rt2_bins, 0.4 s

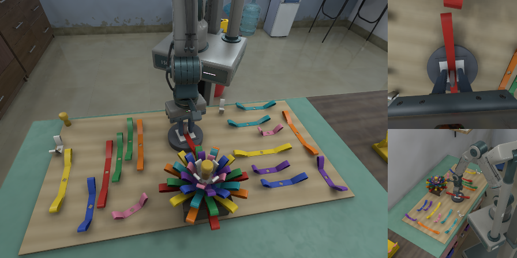R 455 149 54, -1 0 -100, 70 -71 -1, 23. Base. Camera 866 318 545, -64 -22 -74, -36 93 4

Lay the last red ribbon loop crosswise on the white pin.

0 144 116 170 128 128 123 203 128 128 128
